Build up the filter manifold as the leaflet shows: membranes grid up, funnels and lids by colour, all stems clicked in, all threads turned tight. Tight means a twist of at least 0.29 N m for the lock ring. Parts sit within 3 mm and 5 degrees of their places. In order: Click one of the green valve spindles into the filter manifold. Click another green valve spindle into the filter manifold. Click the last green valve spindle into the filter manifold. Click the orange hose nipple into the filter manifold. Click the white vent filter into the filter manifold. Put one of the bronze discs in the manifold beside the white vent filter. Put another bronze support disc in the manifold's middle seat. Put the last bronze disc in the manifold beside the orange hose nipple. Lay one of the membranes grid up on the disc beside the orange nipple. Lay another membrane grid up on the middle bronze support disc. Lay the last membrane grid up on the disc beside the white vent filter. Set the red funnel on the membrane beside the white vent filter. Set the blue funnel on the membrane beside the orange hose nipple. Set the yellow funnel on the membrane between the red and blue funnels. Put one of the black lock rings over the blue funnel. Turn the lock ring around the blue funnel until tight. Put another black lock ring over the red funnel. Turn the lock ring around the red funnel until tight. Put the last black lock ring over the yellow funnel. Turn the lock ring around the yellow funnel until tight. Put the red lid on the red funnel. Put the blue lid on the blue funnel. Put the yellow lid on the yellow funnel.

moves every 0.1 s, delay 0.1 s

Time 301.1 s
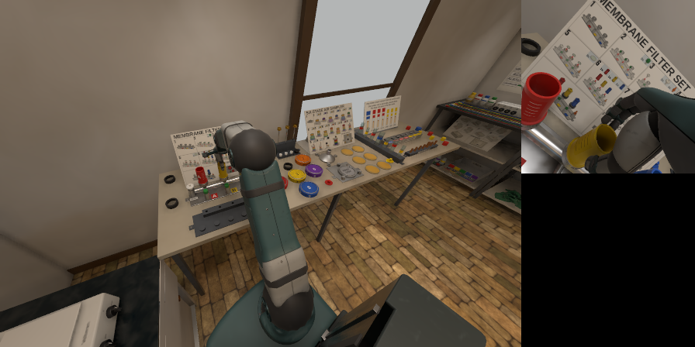C541 R448634427500600500462500592050t515514624i524579625m506580625e494550326 E462541

R528464513500506500500
R541479519500508500500
R548491522500509500500t500496500m500503500
R551498523500509500500
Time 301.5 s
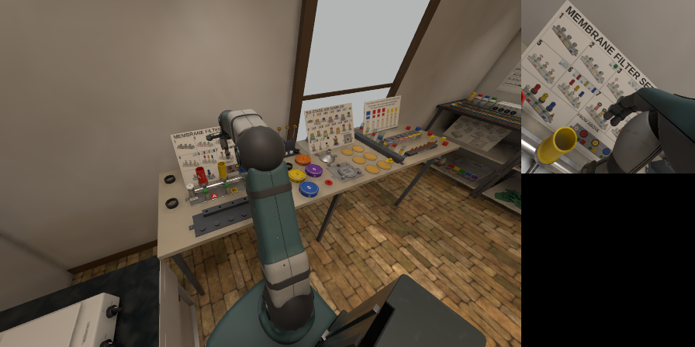C541 R459618432500600500469500595070t515504624i524590625m507590625e499547324 E462541

R553500524500509500500
R554500524500510500500
R554500524500509500500
R553500524500509500500
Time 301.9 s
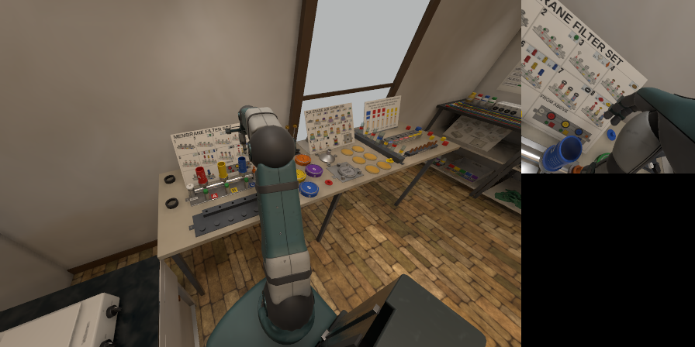C541 R480618442500600500483500598073t515503624i524591625m507591625e505550329 E462541

R553501524500509500500
R553501523500509500500
R553500523501508499500
R553500523501508499500
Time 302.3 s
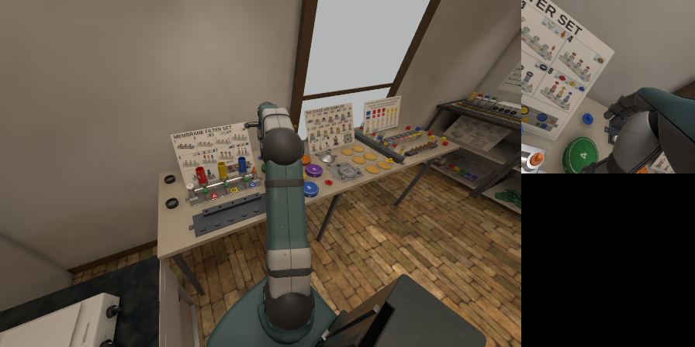C541 R502618452500600499496501600073t515503624i524591625m507591625e511555336 E462541

R553500523500508500500
R551506523500508500500
R548515522501507500500
R540528518501505500500
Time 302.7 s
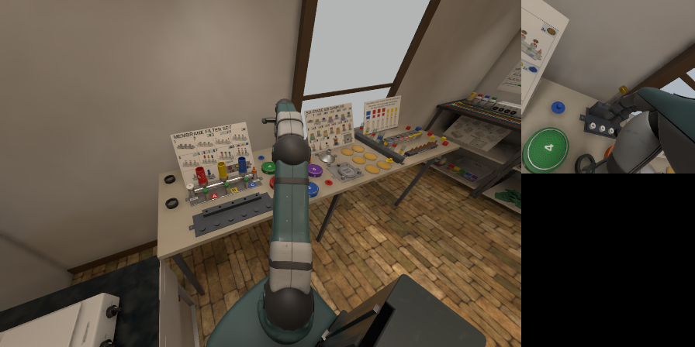C541 R524619462500600499508501600073t515503624i524591625m507591625e519564345 E462541

R529542512500504500500
R520551508
R515554506501502499500
R513554505
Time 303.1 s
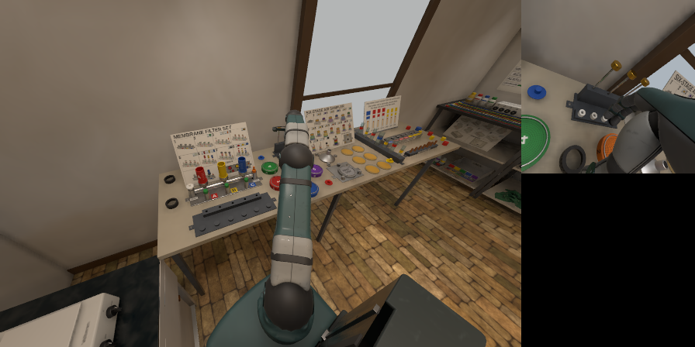C541 R537635468500600499515501599073t515503624i524591625m507591625e524575352 E462541

R512553505501502500500
R509548504
R505539502
R502525500
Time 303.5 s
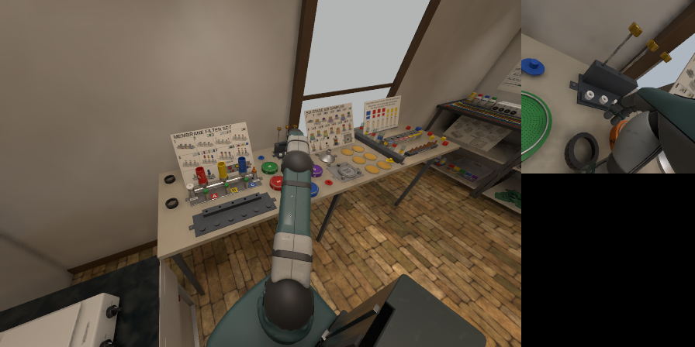C541 R542658470500600500517500599073t515503624i524591625m507591625e527584356 E462541

R501511500
hold
R500500500
hold
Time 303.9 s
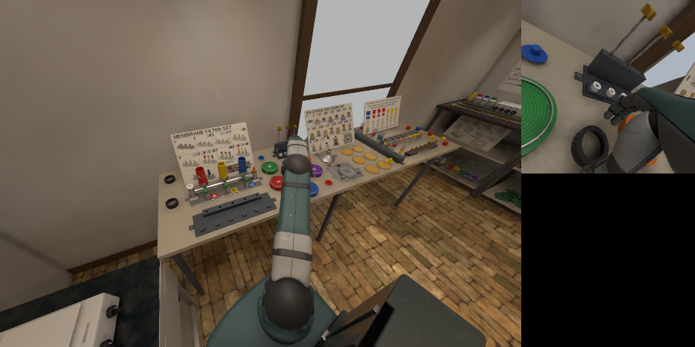C541 R543664470500600500517500599073t515503624i524591625m507591625e527587357 E462541

R500504500t500504500i500498500m500499499
R501512500t500508500i500496500m500497499
R501517501t500503500i500498500m500499500
R500517501t500506500i500496500m500496500
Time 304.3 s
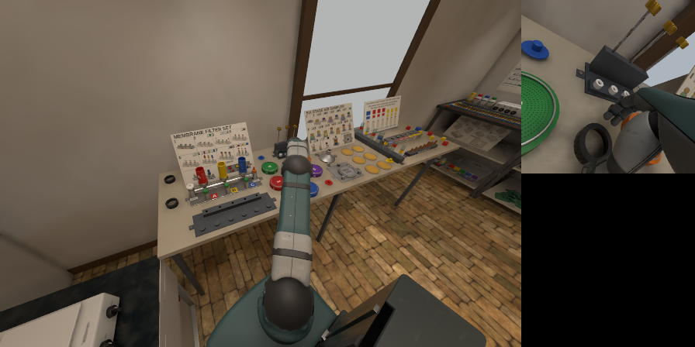C541 R543668470500600500517500599066t515507624i524588625m507589625e527588358 E462541

R500512500t500498500i500499500m500499500
Rm500499500
R500500500500500500500i500501500
Rt500505500i500495500m500495500
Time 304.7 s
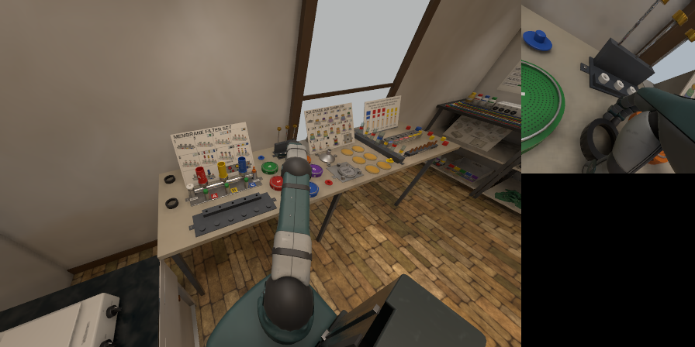C541 R543672471500600500517500599065t515507624i524586625m506587625e528591359 E462541

R500500500
Ri500495500m500495500
Rt500504500i500495500m500495500
Rt500499500i500499500m500495500
Rt500501500m500500501
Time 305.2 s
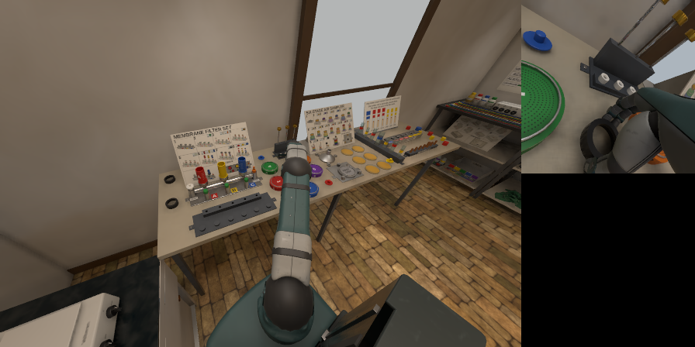C541 R543672471500600500517500599055t515511624i524581625m506581625e528591359 E462541

Rt500506500i500499500m500499500
Rt500511499i500496500m500498499
Rt500512499i500495500m500496499
Rt501510499
Rt501510499i499493499m500494499
hold
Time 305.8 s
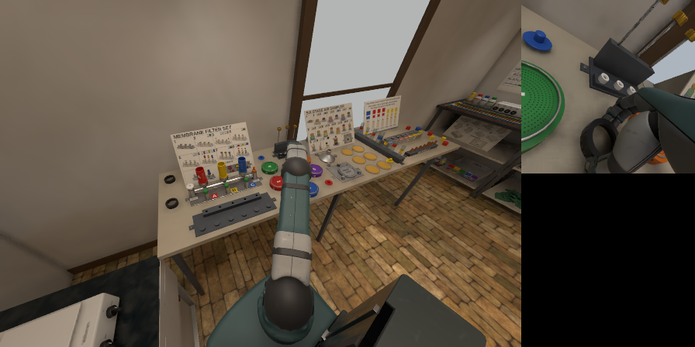C541 R543672471500600500517500599053t515513624i524581625m506581625e528591359 E462541

hold
R498486499
R495471498
R492458496500499500500
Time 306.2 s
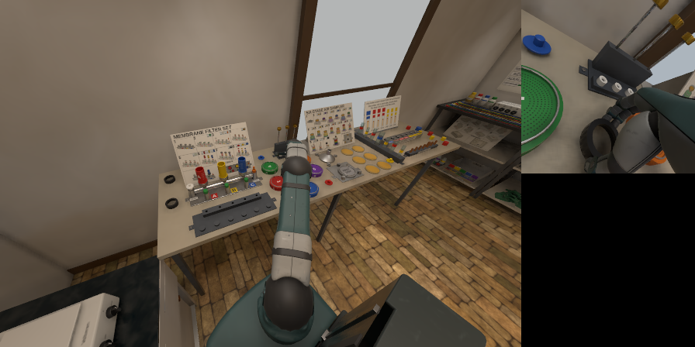C541 R543668470500600500517500599053t515513624i524580625m506581625e527590358 E462541

R490451495
R489446495499498500500
R487446494499498500500
R484448492500498500500
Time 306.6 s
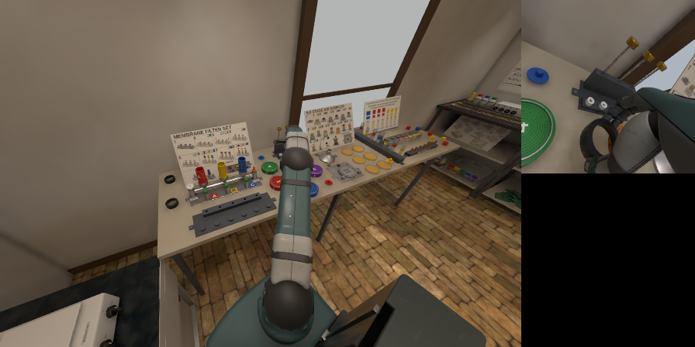C541 R538647468500600500515500599053t515513624i524580625m506580625e525579354 E462541

R479452490500497500500
R468465485499495500500
R457480480499494500500
R452491478500493500500
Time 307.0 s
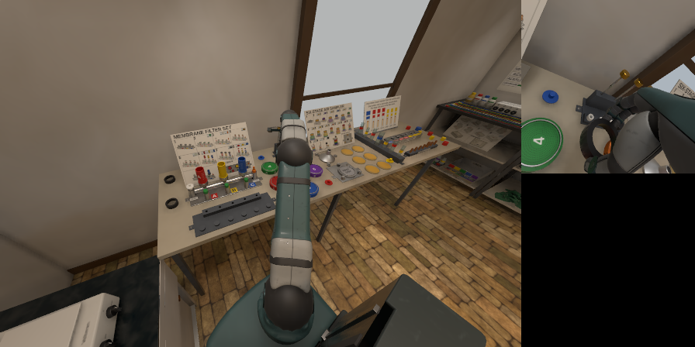C541 R527630463500600500509500600053t515513624i524580625m506580625e521568347 E462541

R450496477500492500500
R449500476499492500500
R448500476499492500500
R448500476500492500500
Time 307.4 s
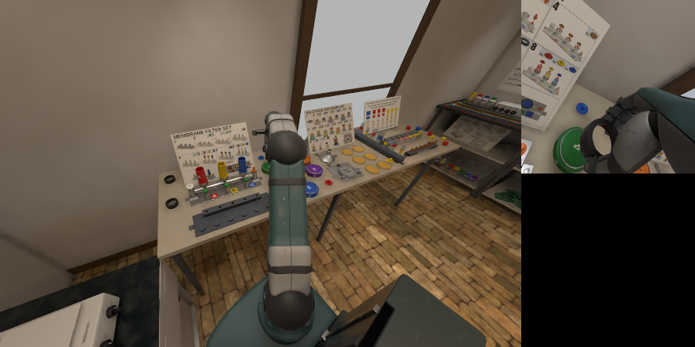C541 R506628453500600500497500600053t515513624i524580625m506580625e513557339 E462541

R448500476500491500500
R448500476499491500500
R450500478499492500500
R458502481500493500500
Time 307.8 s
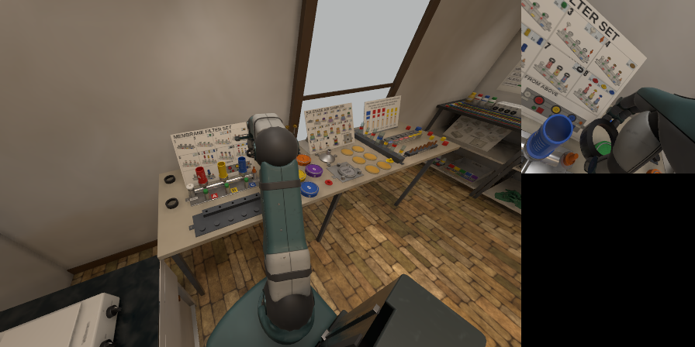C541 R485628443500600500484500599053t515513624i524580625m506580625e507552332 E462541

R468504485500495500500
R482502492500497500500
hold
R498500500
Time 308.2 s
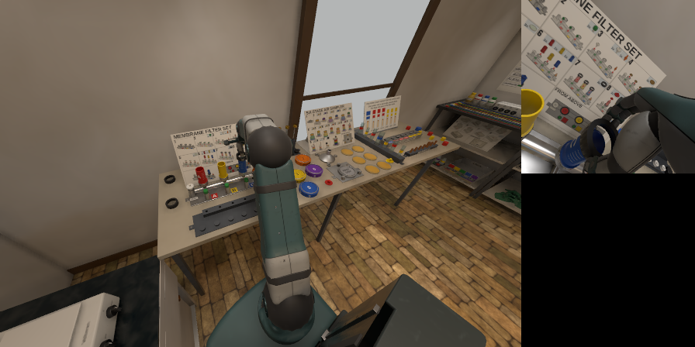C541 R474629438500600501477500597053t515513624i524580625m506580625e503550328 E462541

hold
hold
hold
R500502500
R500504500
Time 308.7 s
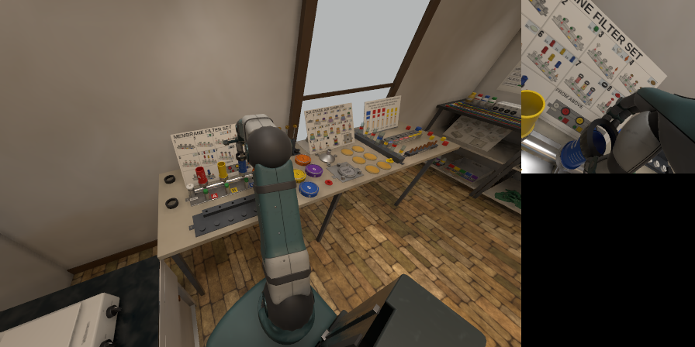C541 R474629438500600500477500597053t515513624i524580625m506580625e503550328 E462541

R500506500
R500508500
R500511500
R500512500
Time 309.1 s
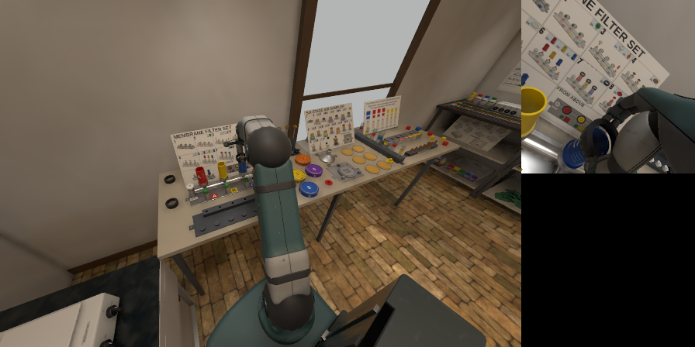C541 R474632438500600500477500597053t515513624i524580625m506580625e502550329 E462541

R500508500
hold
hold
hold
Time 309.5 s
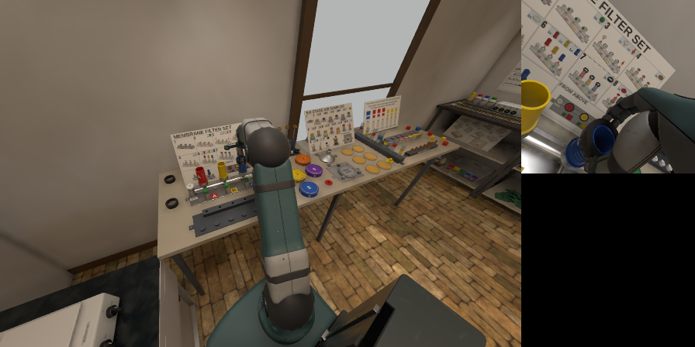C541 R474635438500600500477500597053t515513624i524580625m506580625e502551330 E462541

R500509500
R500519500
R500525500
R500524500
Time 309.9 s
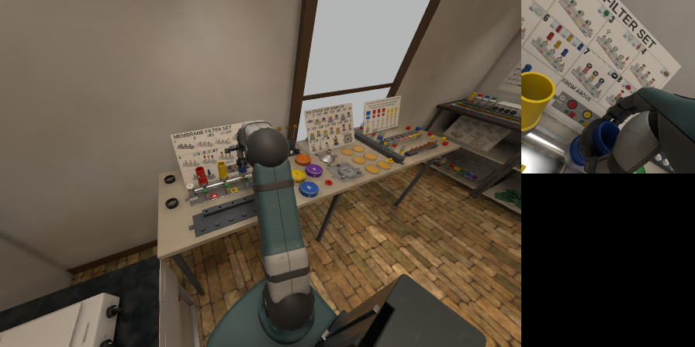C541 R474640438500600500477500597053t515513624i524580625m506580625e502552331 E462541

R500520500
R500516500
R500512500
R500509499
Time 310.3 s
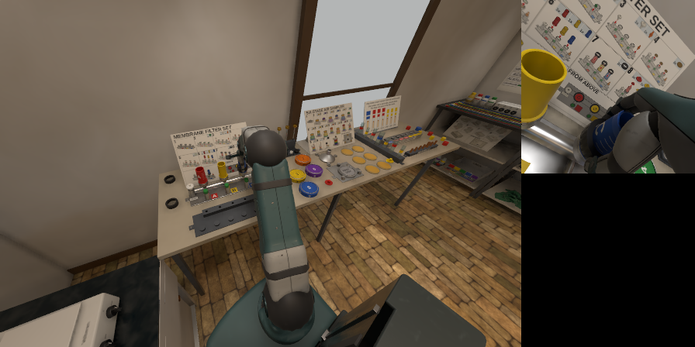C541 R474648438500600500477500597053t515513624i524580625m506580625e501555334 E462541

R500507500
R500506500
hold
hold
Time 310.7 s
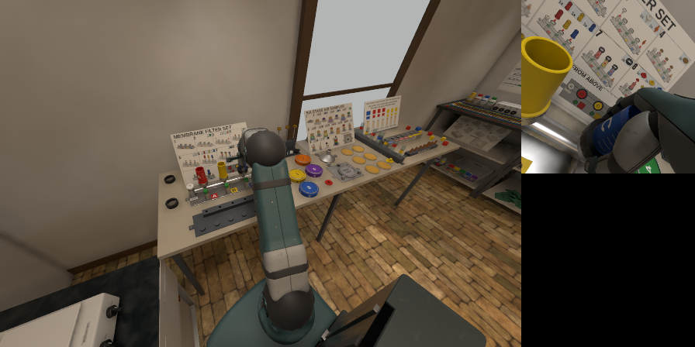C541 R474651438500600500477500597053t515513624i524580625m506581625e501556335 E462541

hold
Rt501508499i500495500m500496499
Rt500503500i500498500m500499500
Rt500499500i500501500m500501500
Rt500497500i500503500m500503500
Rt500495500i500504500m500504500
Rt500496500
hold
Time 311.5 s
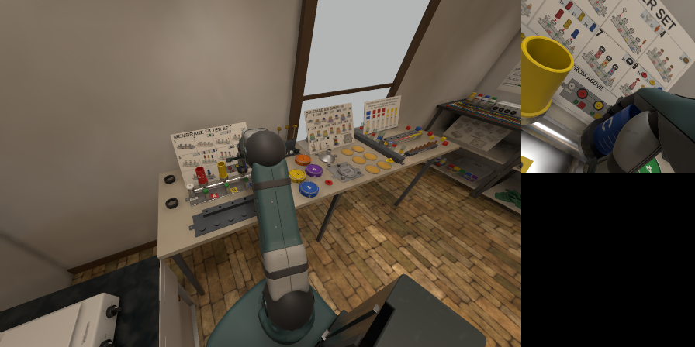C541 R474652438500600500477500597060t515509624i524584625m506585625e501556336 E462541

hold
R501499501501501501500
R506497505507502502500
R508495508511502502500
R494497503505499501500
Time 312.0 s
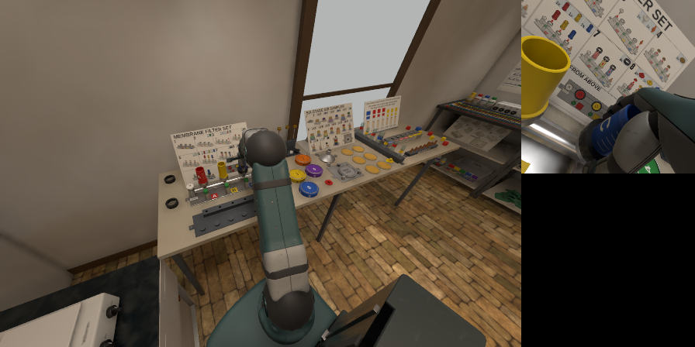C541 R475651439499600505479495598063t515508624i524585625m506586625e502555335 E462541

R477501499497496499500t500502500
R470503506494495498500
R472502511495496499500t502505500
R476499492496496499500
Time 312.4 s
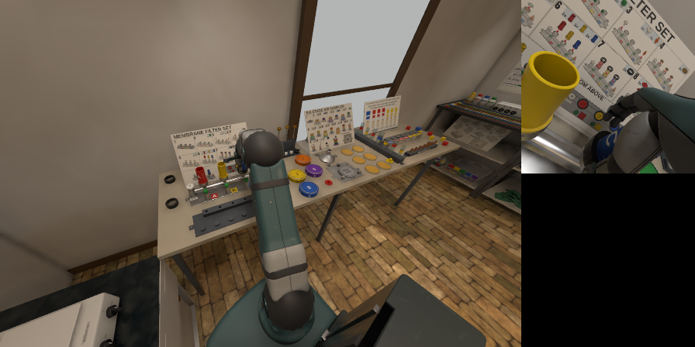C541 R468651441499600505475495597067t515504624i524585625m506586625e499557337 E462541

R483497468497496499500t500507501
R501498460498498499500t500501500
R518502470498502499500t500499500
R519503497496503499500
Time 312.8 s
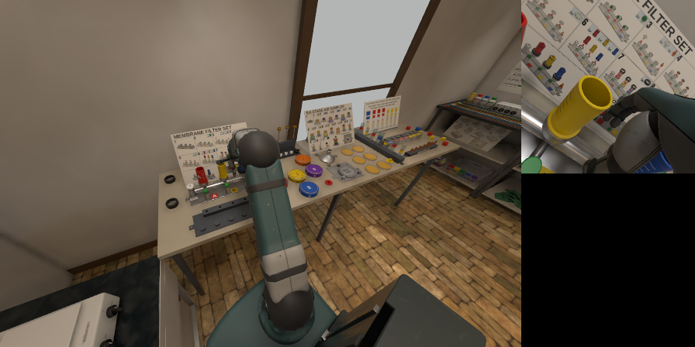C541 R463650432500600501470500595061t516510624i524585625m506586625e498554332 E462541

R516500520494504498500
R530500525495506499500
R547500516498509500500m498498500
R545501496502508501500m497494500
